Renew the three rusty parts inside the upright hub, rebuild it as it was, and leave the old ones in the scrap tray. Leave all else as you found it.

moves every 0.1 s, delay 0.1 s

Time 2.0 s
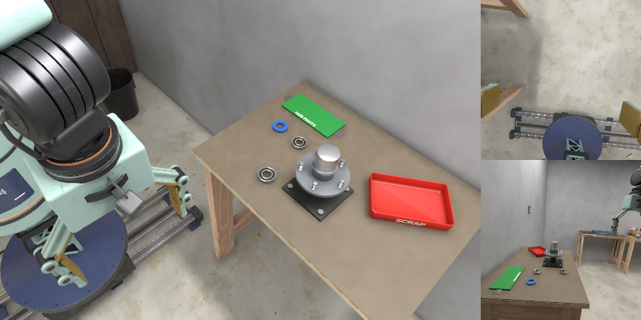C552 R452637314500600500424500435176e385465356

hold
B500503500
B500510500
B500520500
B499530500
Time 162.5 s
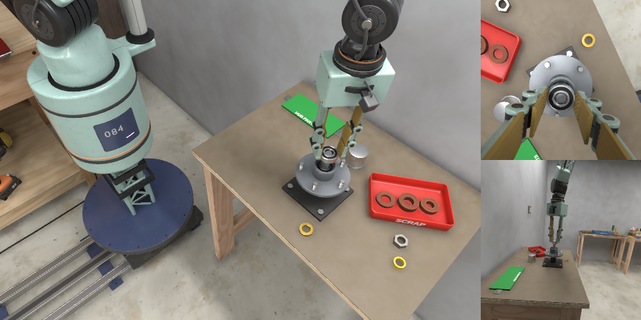C552 R550656383500600500400500507046e480482414

R500504500500539500500
R500504500500540500500
R500504500500540500500
R500503500500540500500
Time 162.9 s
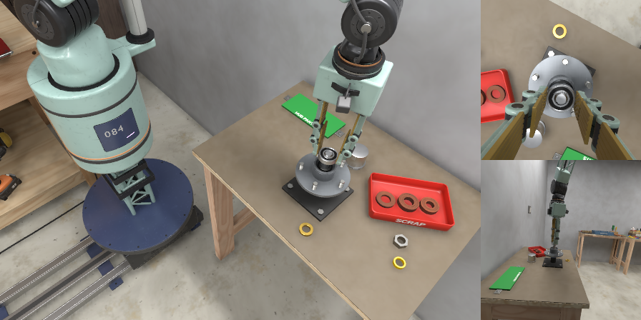C552 R550657383500600500422500563046e480483414

R500504500500540500500
R500503500500539500500
R500504500500539500500
R500504500500540500500
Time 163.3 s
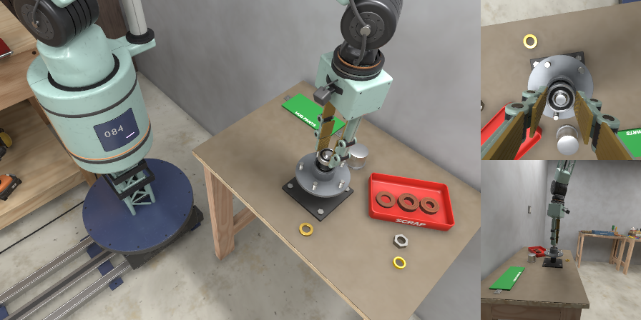C552 R550658383500600500472500596046e481483413

R500504500499537500500
R500504500499524500500
R500503500500510500500
R500503500500500500500
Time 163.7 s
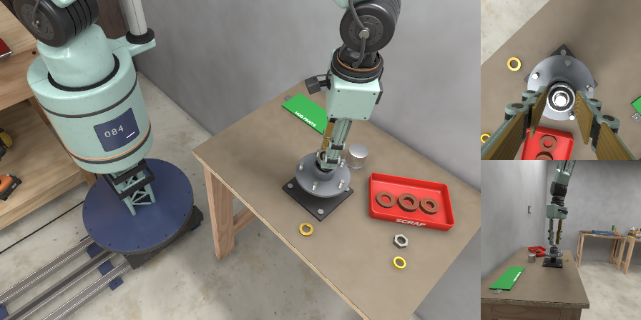C552 R550659383500600500516500599046e482484413

R500504500500493500500
R500506500500479500500
R500506500500465500500
R500506500500459500500
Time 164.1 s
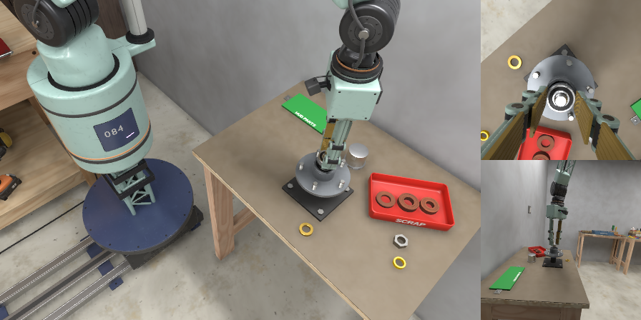C552 R550660383500600500496500600046e482484413

R500504500500459500500
R500504500500459500500
R500505500500459500500
R500505500500459501500
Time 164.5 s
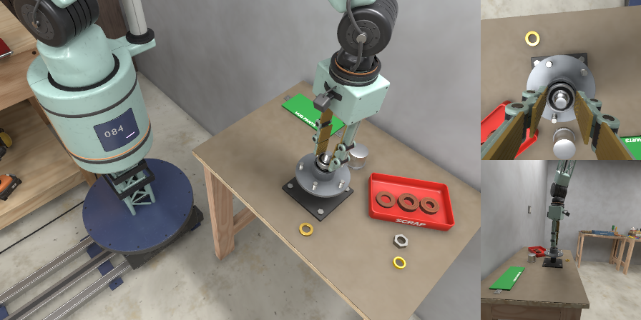C552 R550662383501600500439501579046e482485413

R500505500500459501500
R500505500500459500500
R500505500500459500500
R500505500500459500500
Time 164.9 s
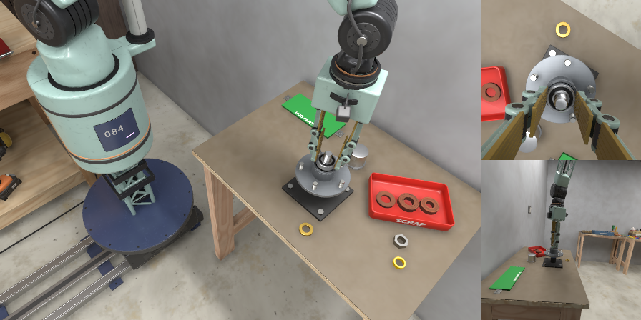C552 R550663383500600500405501530046e483485412

R500505500500458501500
R500505500500459500500
R500505500500459500500
R500505500500459500500
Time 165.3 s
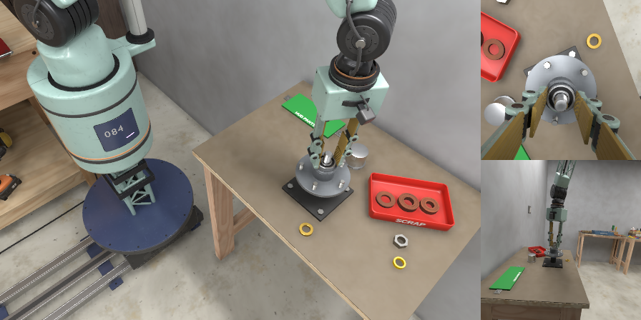C552 R550664383500600500404500470046e484486412

R500505500500459501500
R500505500500459500500
R500505500500459500500
R500505500500463500500
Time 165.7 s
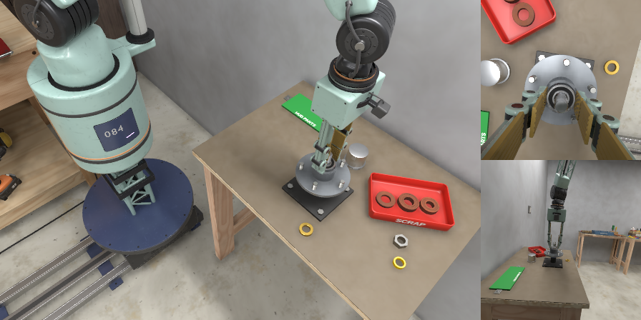C552 R550665383500600500438500421046e484486412

R500505500500478500500
hold
hold
R500502500
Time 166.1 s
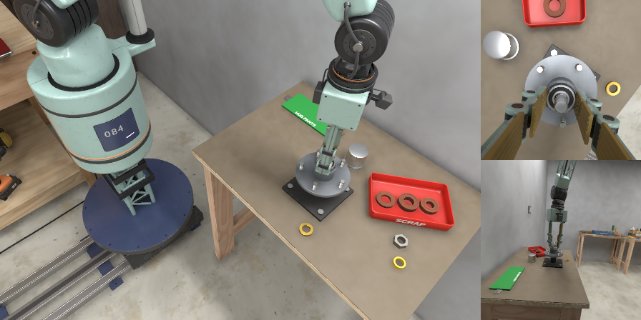C552 R550665383501600500460500408046e484486412

R500501500500499501518
hold
hold
hold
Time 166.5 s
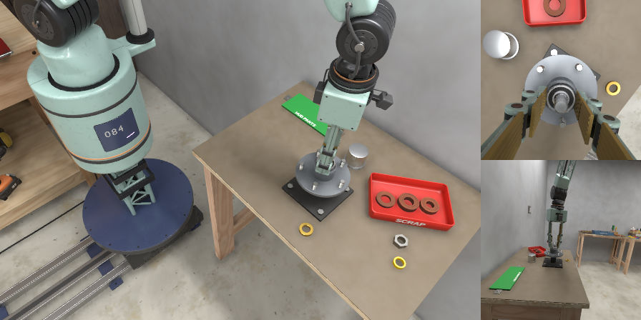C552 R550666383500600500460500408059e485487412

hold
hold
R501498500
R500492500
R500485500
